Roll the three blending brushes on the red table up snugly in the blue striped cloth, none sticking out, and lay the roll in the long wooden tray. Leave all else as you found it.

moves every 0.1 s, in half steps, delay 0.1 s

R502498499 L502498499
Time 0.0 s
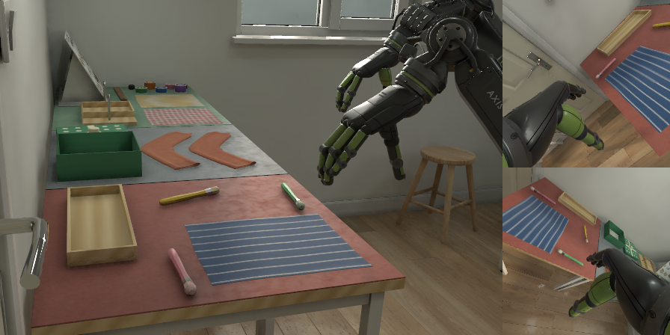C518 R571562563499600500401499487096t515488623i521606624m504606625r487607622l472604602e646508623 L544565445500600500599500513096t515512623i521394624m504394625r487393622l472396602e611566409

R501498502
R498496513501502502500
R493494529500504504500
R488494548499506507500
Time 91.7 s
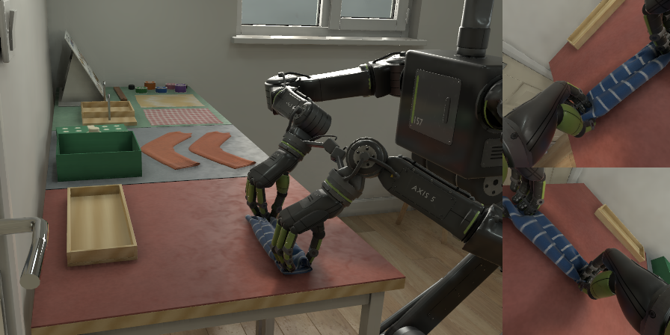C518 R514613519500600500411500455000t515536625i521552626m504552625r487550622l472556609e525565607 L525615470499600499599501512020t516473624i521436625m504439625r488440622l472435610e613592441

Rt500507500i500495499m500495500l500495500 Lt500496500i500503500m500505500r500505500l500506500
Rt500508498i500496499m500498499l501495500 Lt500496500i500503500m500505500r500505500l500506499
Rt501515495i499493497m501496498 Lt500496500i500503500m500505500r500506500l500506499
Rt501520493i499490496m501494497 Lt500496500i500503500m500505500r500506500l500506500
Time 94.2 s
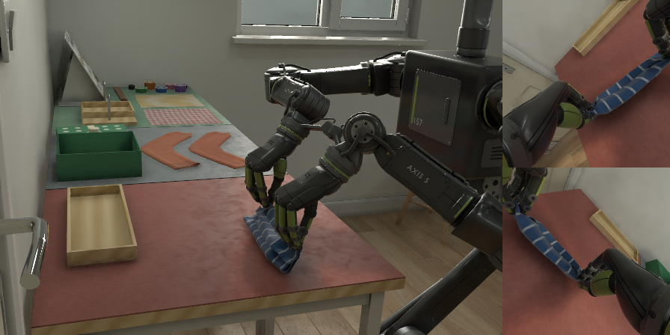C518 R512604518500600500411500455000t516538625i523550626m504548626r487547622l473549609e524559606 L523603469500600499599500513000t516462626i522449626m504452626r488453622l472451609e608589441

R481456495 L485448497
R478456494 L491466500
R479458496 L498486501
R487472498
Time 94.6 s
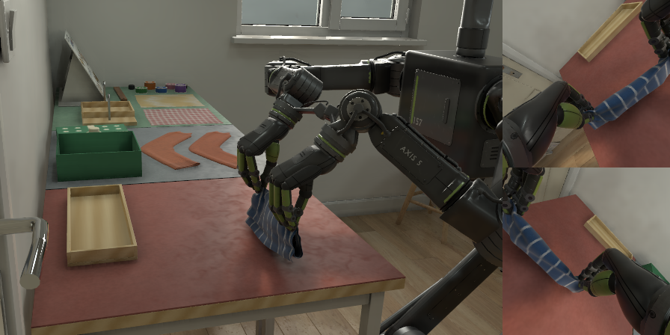C518 R507595517500600500411500455000t516538625i523550626m504548626r487547622l473549609e524555605 L520595469500600500599500513000t516462626i522449626m504452626r488453622l472451609e602585441

hold
hold
hold
hold
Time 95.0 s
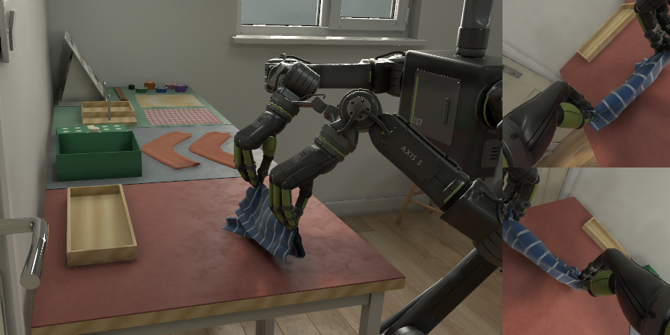C518 R506592516500600500411500454000t516538625i523550626m504548626r487547622l473549609e524553605 L520595469500600500599500513000t516462625i522449626m504452626r488453622l472451609e602584441

hold
R499500503 L499500503
R497500504
hold
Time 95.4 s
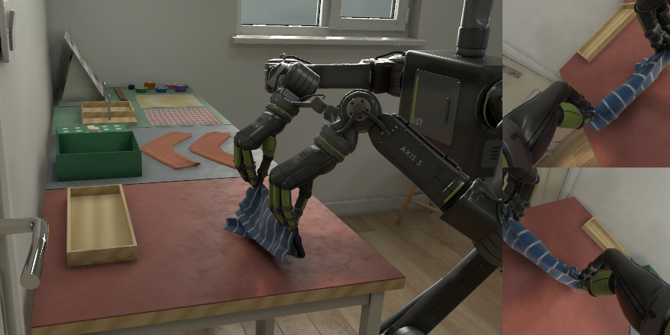C518 R506593516500600500411500454000t516538625i523550626m504548626r487547622l473549609e524554605 L520595469500600500599500513000t516462625i522449626m504452626r488453622l472451609e602585441

hold
hold
hold
R522502506497500504500 L505506504501502502500
R540506510497500506500e499498507 L509516504500502504500
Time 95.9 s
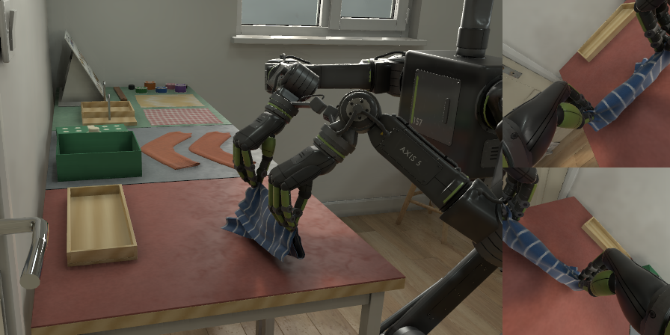C518 R506593516500600500411500455000t516538625i523550626m504548626r487547622l473549609e524554605 L520595469500600500599500512000t516462625i522449626m504452626r488453622l472451609e602585441

R547508510497500506500 L512522505500500504500e524508494
R544508510496500505500 L512520505500500504500e523508496
R542514509497500504500 L510518506500500504500
R542522509498500505500 L510522506
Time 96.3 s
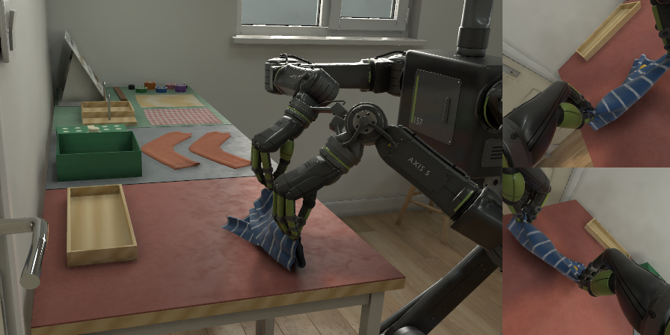C518 R516595518495600497411495455000t516538625i523550626m504548626r487547622l473549609e524554607 L522600469497600500599503512000t516462625i522449626m504452626r488453622l472451609e607587440

R540522505498500505500 L512518505499500503500
R538524506497500504500 L514516504500500504500
R534526504497500504500 L515514506
R531528503498500505500 L513514507499500503500
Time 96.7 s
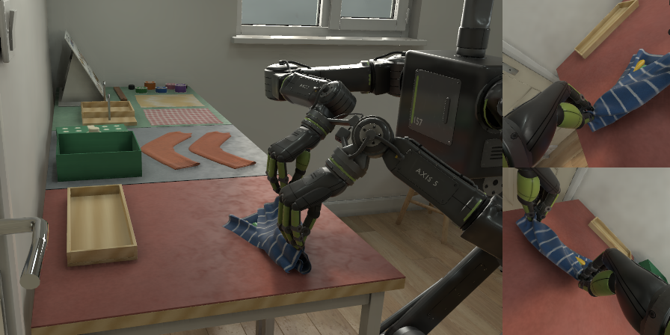C518 R524601519492600495411491455000t516538625i523550626m504548626r487547622l473549609e524557606 L524605470494600500599506512000t516462625i522449626m504452626r488453622l472451609e611589440

R526528501 L512516505
R522528499497500504500 L512516505499500503500
R521530500 L510514506
R521526500499498503500 L509514504
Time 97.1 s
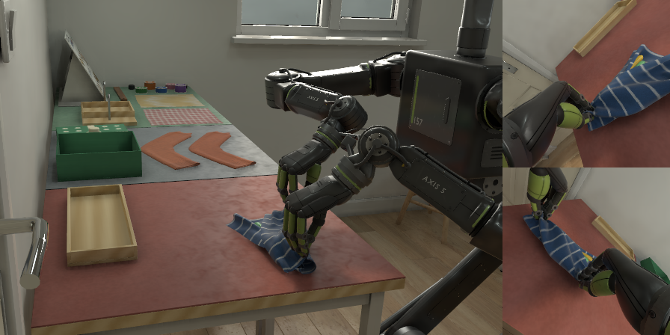C518 R529607519489599494411487455000t516538625i523550626m504548626r487547622l473549609e524562604 L527609471492600500599508512000t516462625i522449626m504452626r488453622l472451609e615591440

R513516499 L507512505
R504504500498500501500 L507512505
hold
hold
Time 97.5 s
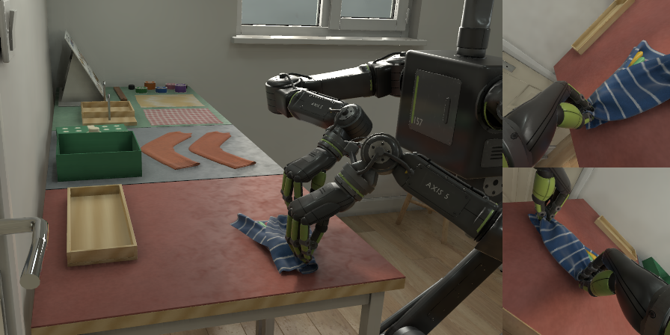C518 R531611518488599494412486455000t516538625i523550626m504548626r487547622l473549609e525565602 L528612471493600500599507512000t516462625i522449626m504452626r488453622l472451609e618592440

L501498502
hold
hold
R502500492501500497500
R504502479503500494500
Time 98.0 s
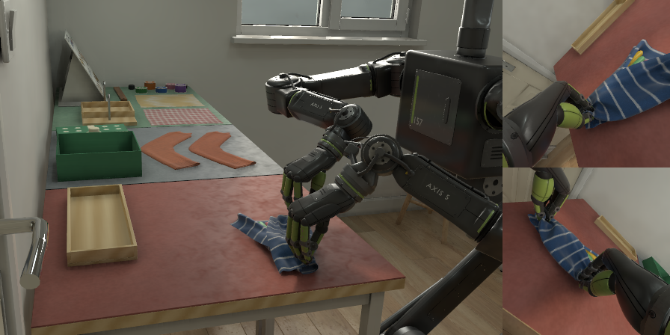C518 R531611518488599494412486455000t516538625i523550626m504548626r487547622l473549609e525565602 L528612471493600500599507512000t516462625i522449626m504452626r488453622l472451609e618592440

R505502472505500493500
R506502474503500494500
R504500486503500496500
hold
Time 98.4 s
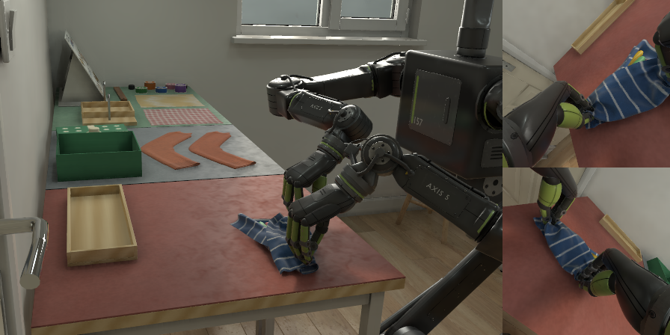C518 R532611513493600496411492455000t516538625i523550626m504548626r487547622l473549609e526565597 L528612471493600500599507512000t516462625i522449626m504452626r488453622l472451609e618592440

L502496503
hold
hold
hold
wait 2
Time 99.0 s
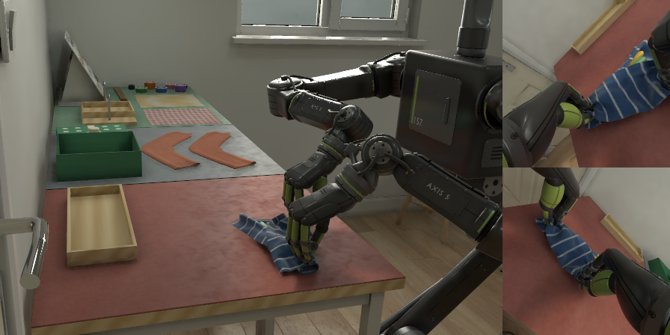C518 R532611512493600497411493455000t516538625i523550626m504548626r487547622l473549609e526565596 L528612471493600500599507512000t516462625i522449626m504452626r488453622l472451609e618592440

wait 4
R504498503
R506498503t501514495i498494498m500499499r500503500l499503501
R509498504t500500498i499508501m499510500r499513501l498511501
R509496504t500487499i500516500m500517501r499524502l499523501
R509482504t500483500i499518500m500519500r500516500l500518500e498486497
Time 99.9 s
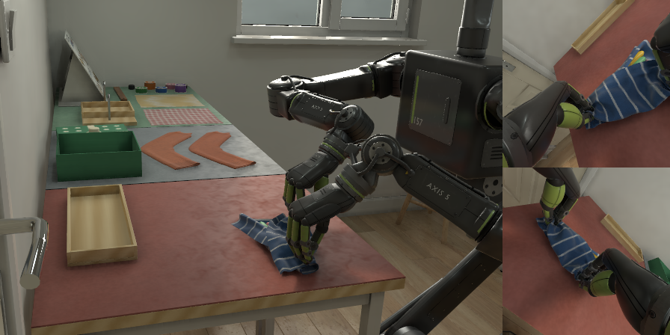C518 R533611513493600497411493455000t515539625i522552626m504551625r487551622l472553610e526565596 L528612471493600500599507512000t516462625i522449626m504452626r488453622l472451609e618592440

R506468503i499515499m500514499r501508499l501510499e496478497
R505458504i499508499m500507499r501505498l501505499e496476500
R499458507499500498500m500503500
R482466512500500496500
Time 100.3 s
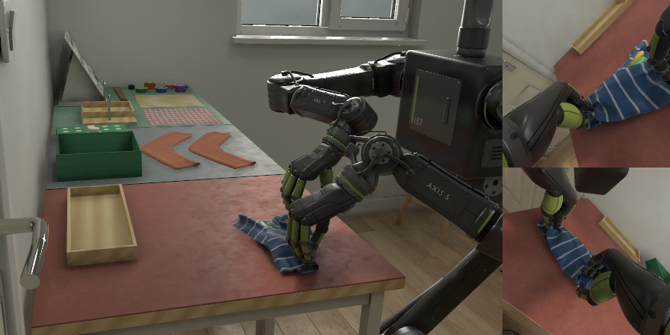C518 R534606513493600497411493455032t515523625i521570626m504570625r487568622l472571609e525562596 L528612471493600500599507512000t516462625i522449626m504452626r488453622l472451609e618592440

R461478517503500494500r500501500
R450488521504500491500
R451490523504500491500
R468494516
